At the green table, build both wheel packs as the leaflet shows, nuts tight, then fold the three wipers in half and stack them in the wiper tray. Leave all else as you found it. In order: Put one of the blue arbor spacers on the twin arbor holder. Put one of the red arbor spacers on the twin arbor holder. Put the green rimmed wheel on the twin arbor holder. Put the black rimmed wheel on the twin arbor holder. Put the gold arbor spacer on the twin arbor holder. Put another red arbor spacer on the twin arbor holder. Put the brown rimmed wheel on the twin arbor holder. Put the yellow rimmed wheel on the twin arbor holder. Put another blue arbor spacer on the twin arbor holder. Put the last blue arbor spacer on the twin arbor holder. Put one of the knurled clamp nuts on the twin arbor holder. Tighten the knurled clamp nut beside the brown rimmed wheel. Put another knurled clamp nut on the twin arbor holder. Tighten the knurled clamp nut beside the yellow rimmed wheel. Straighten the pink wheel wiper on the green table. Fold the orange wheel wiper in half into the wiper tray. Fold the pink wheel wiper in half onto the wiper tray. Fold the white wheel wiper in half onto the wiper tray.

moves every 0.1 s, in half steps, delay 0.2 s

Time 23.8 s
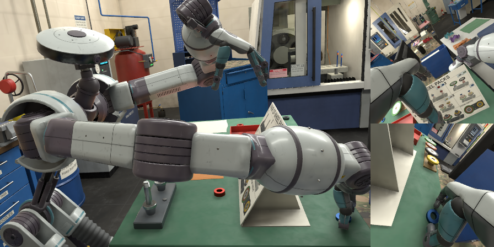C516 R599633434500600500548500587028t524524634i525591636m509554593e485547384 L537534477500600500401500514119t521514652i530370654m506370654e521535582

Ri501495500
Rt500503500i501495500
Rt500504500i500495500
Rt500504500i500495500
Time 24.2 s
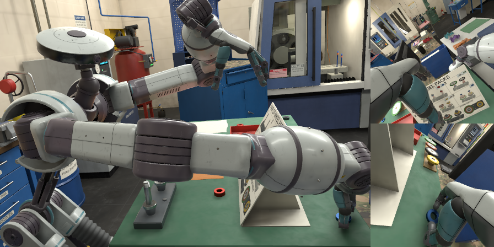C516 R599633434500600500548500587022t524527633i526585635m509554593e485547384 L537534477500600500401500514119t521514652i530370654m506370654e521535582

Rt500500499i500499500
R500502500t500502499i500497498m500500498
R500504500t501504499i501496498m500499496
hold
Rt500503499m500500496
Rm500500496
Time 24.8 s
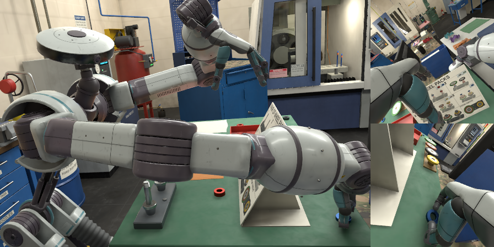C516 R599633434500600500548500587019t524529633i526583635m509554591e485547384 L537534477500600500401500514119t521514652i530370654m506370654e521535582

Rm500500496
Rm500500496
hold
Rm500500496
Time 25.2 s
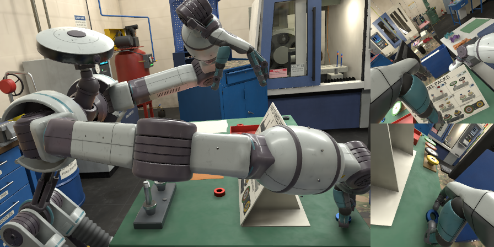C516 R599633434500600500549500587018t524530634i526583635m509554585e485547384 L537534477500600500401500514119t521514652i530370654m506370654e521535582

hold
hold
R501502501m500502498
hold
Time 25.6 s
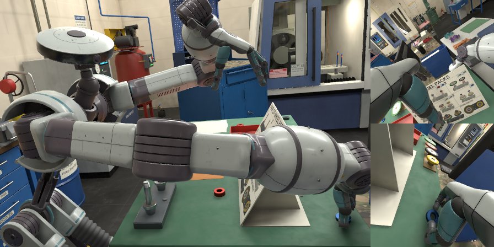C516 R599633434500600500549500587018t524530634i526583635m509554581e485547384 L537534477500600500401500514119t521514652i530370654m506370654e521535582

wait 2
R499504501t500501499i500498499
R499502501499500501500t500501500i500499500
Rt500499500i500501500
R499502501
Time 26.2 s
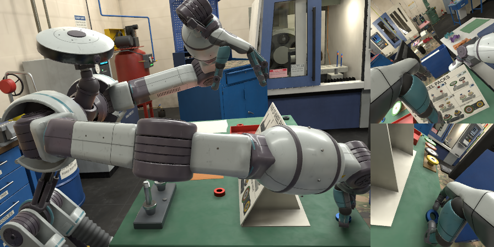C516 R599633434500600500548500587019t524530634i526583635m509556579e485547384 L537534477500600500401500514119t521514652i530370654m506370654e521535582

Rt500498500i500502500
Rt500498500
Rt500495500i499505500
Rt500497500i499506500m500499506
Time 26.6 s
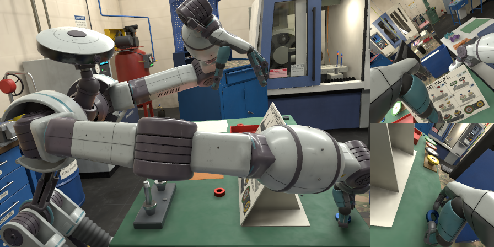C516 R598633435500600500548500588021t524529634i526585635m509556579e485547384 L537534477500600500401500514119t521514652i530370654m506370654e521535582

Ri499504500m500500507
Rm500500507
R500502500t500500499m500500507
Rm500499506
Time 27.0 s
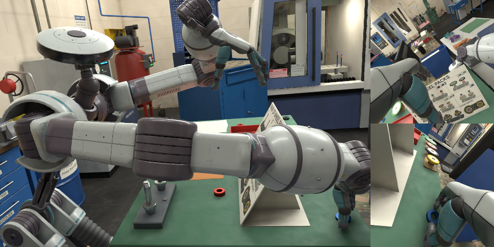C516 R598633434500600500548500587027t524525634i525590635m509555584e485547384 L537534477500600500401500514119t521514652i530370654m506370654e521535582

R500504500m500499505
hold
R500504500m500500501
hold
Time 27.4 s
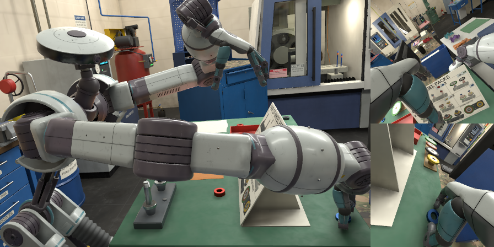C516 R598633434500600500548500587027t524525633i525590635m509554592e485547384 L537534477500600500401500514119t521514652i530370654m506370654e521535582

R500502500
R500502500
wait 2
Rt500503500i500497500
Rt500505500i500495500
hold
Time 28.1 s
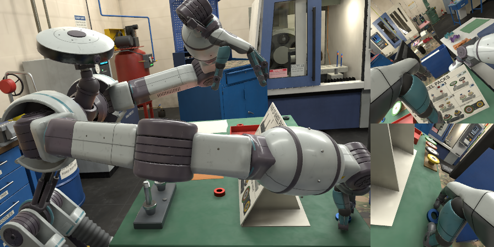C516 R598634434500600500548500587027t524525633i525590635m509554593e485547384 L537534477500600500401500514119t521514652i530370654m506370654e521535582

R500502500t500503500i500495500
Rt500498500i500500501
Rt500500499i500498500m500500499
R499504499t500502499i500497499m500499496
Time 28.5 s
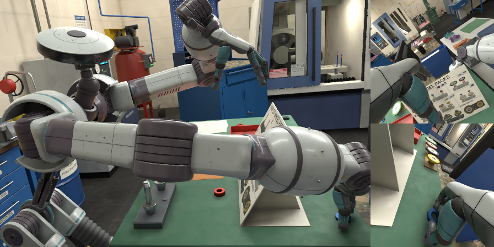C516 R598634435500600500548500587020t524529633i525586635m509554593e486547384 L537534477500600500401500514119t521514652i530370654m506370654e521535582

hold
Rt501504500i501496499m500500496
R500502500t500503500m500500496
Ri500495499m500500496
Ri500495499m500500496
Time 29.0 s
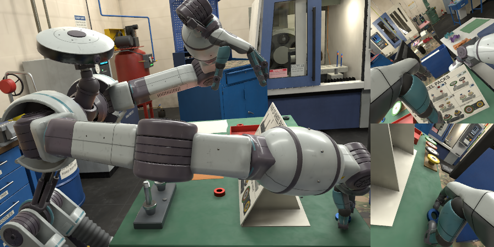C516 R598634434500600500548500587019t524530633i525585635m509553588e485547384 L537534477500600500401500514119t521514652i530370654m506370654e521535582

Rm500500496
hold
Rm500501497
hold
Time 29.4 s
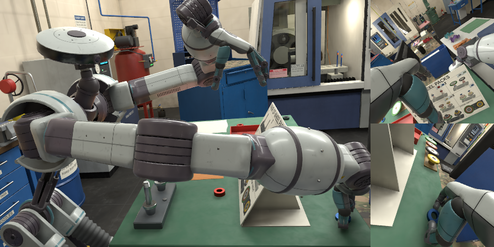C516 R598634434500600500548501587019t524530633i525585635m509554583e485547384 L537534477500600500401500514119t521514652i530370654m506370654e521535582

hold
R500500500m500501498
R500494500
R500490500
R500484500
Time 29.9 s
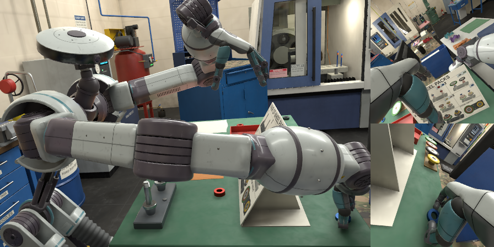C516 R598634435500600500548501587019t524530633i525585635m509555580e485547384 L537534477500600500401500514119t521514652i530370654m506370654e521535582

R500482500
R500480500
R500478500
R501476499
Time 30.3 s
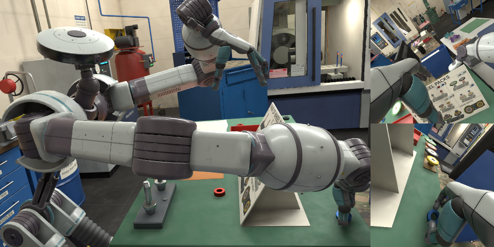C516 R598631435500600500548500587019t524530634i526584635m509555579e485546384 L537534477500600500401500514119t521514652i530370654m506370654e521535582

R501474499
R500476500
R500484500
hold
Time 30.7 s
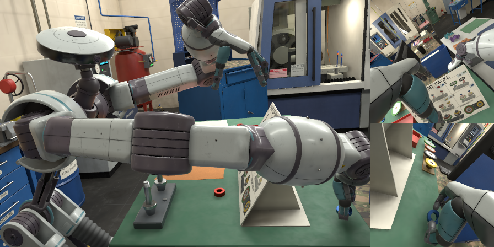C516 R598626434500600500548500587019t524530634i526584635m509555579e485543384 L537534477500600500401500514119t521514652i530370654m506370654e521535582

hold
R500500500
R500498500
R498494496
R497490492t500504498i500497499
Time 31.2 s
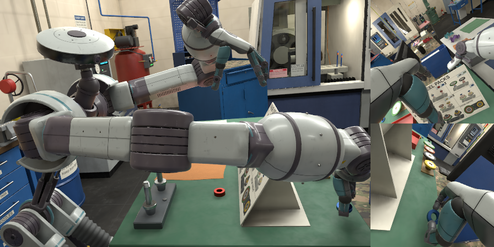C516 R598624434500600500548500587019t524530634i526584635m509555579e484542383 L537534477500600500401500514119t521514652i530370654m506370654e521535582

R495486488
R495480485500502500500
R495476479
R492472476500502500500
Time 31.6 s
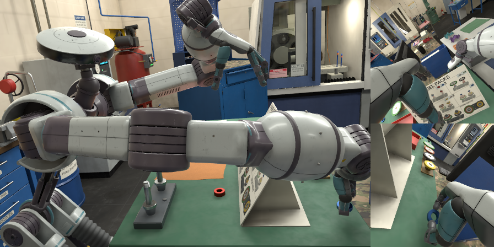C516 R598622433500600500548500587019t524531633i525584635m509555579e483541382 L537534477500600500401500514119t521514652i530370654m506370654e521535582

R492472476500502500500
R493470475
R493474478500502500500
R495478482
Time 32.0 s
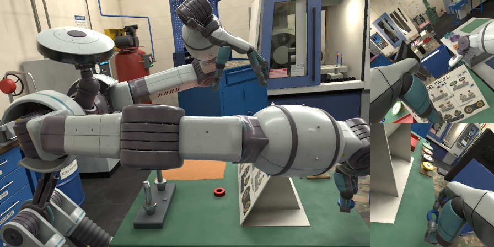C516 R596617428500600500550500587019t524531633i525584635m509555579e481538379 L537534477500600500401500514119t521514652i530370654m506370654e521535582

R496484486501502501500
R497488489
hold
hold
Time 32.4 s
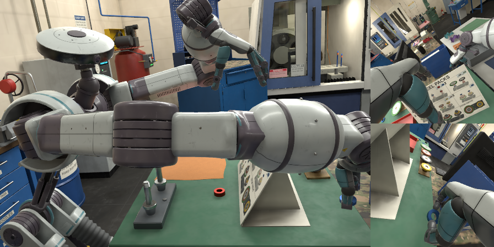C516 R595612424500600500551500586019t524531633i525584635m509555579e478536377 L537534477500600500401500514119t521514652i530370654m506370654e521535582

hold
R494494492
R486486482499502499500
R477476472
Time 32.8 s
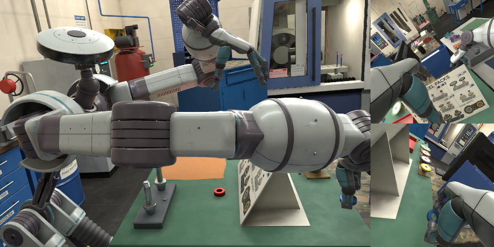C516 R595612424500600500551500586019t524531633i525584635m509555579e478536377 L537534477500600500401500514119t521514652i530370654m506370654e521535582

R467470465500504500500
R459464456
R456460450501504501500
R454458449501504501500
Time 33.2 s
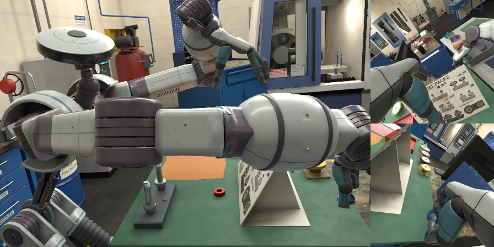C516 R589606417500600500553500585019t524531633i525584635m509555579e472533372 L537534477500600500401500514119t521514652i530370654m506370654e521535582

R453458450500504500500
R449462458500504500500
R446464465500504500500
R441468477
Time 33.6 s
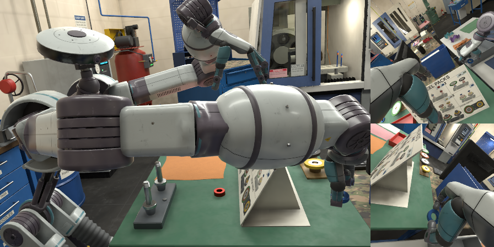C516 R580598407501600500555500583019t524531633i525584635m509555578e461529363 L537534477500600500401500514119t521514652i530370654m506370654e521535582

R435472485
R430478497500498503500
R428480503
R426480511501496501500
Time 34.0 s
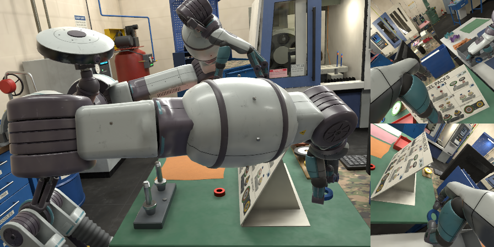C516 R567592402501600500557499582019t524531633i525584635m509555578e448526355 L537534477500600500401500514119t521514652i530370654m506370654e521535582

R423482514
R422484516500496503500
R422484516
R425484519501496501500
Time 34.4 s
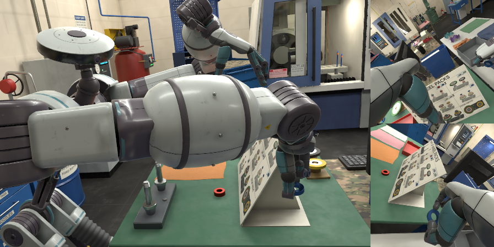C516 R551588405501600500555499584019t524531633i525584635m509555578e435525349 L537534477500600500401500514119t521514652i530370654m506370654e521535582

R426486523
R428490530501496501500
R430492534
R432492541500496503500
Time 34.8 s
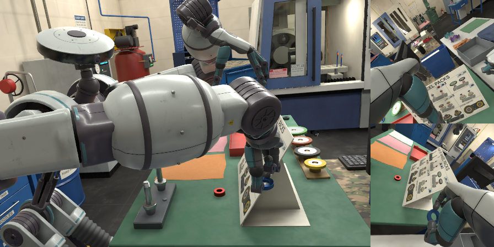C516 R535585409501600500553499585019t524531633i525584635m509555578e422527344 L537534477500600500401500514119t521514652i530370654m506370654e521535582

R435494546500496503500
R436496548500494500500
R438498549
R436498550501496501500
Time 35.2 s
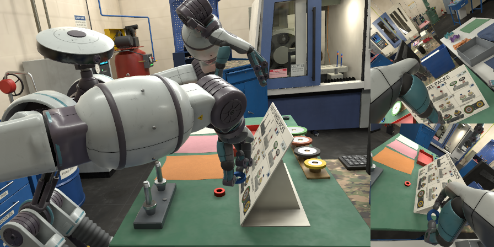C516 R521583417500600500551500586019t524531633i525584635m509555578e413529341 L537534477500600500401500514119t521514652i530370654m506370654e521535582

R438496552500496503500
R438496552500496503500
R439496550501496501500
R443498546501496501500
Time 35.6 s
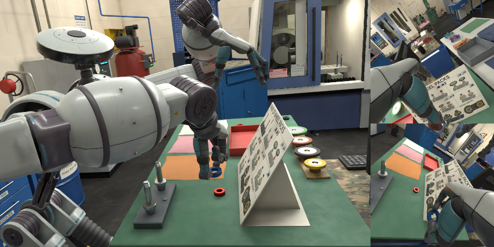C516 R508583428500600499548500588019t524531633i525584635m509555578e407530340 L537534477500600500401500514119t521514652i530370654m506370654e521535582

R450498538501496501500
R462498531501496501500
R473500521
R488500511
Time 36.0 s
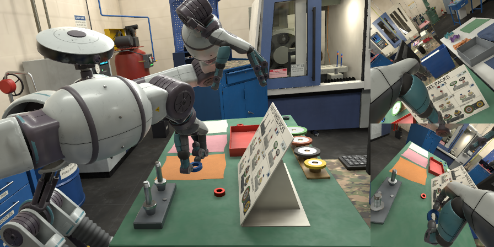C516 R497582437500600500546500589019t524531633i525584635m509555578e403532339 L537534477500600500401500514119t521514652i530370654m506370654e521535582

hold
hold
R500500500
hold
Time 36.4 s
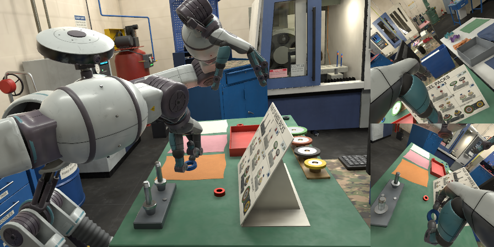C516 R494582439500600500545500589019t524531633i525584635m509555578e402532339 L537534477500600500401500514119t521514652i530370654m506370654e521535582

B500502499
B499505497
B498508494
B497511492
B497515490
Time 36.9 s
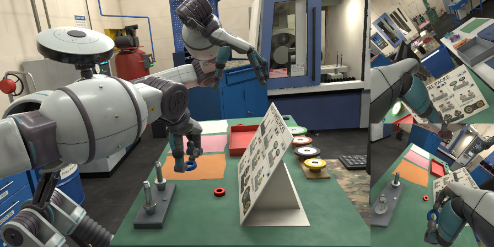C516 R494582439500600500546500589019t524531633i525584635m509555578e401532340 L537534477500600500401500514119t521514652i530370654m506370654e521535582

B497518488
B496521486
B495524484
B495527482
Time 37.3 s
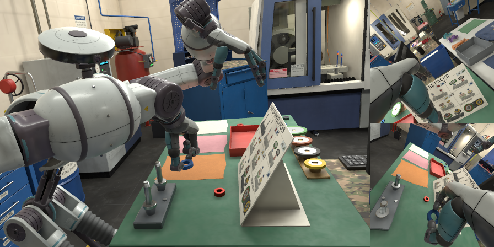C516 R491582442500600500548500588019t524531633i525584635m509555578e396532345 L535534479500600500401500517119t521514652i530370654m506370654e523535584

B495530480
B494532479
B493534478
B493535476
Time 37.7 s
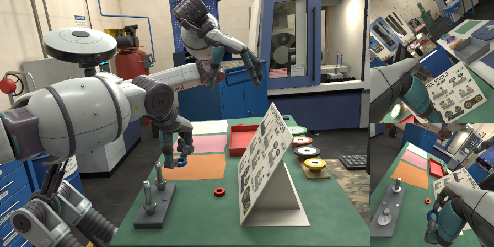C516 R487582447500600500552500585019t524531633i525584635m509555578e387532355 L533534482500600500402500522119t521514652i530370654m506370654e526535588

B493537475
B493538474
B493540474
B493541473
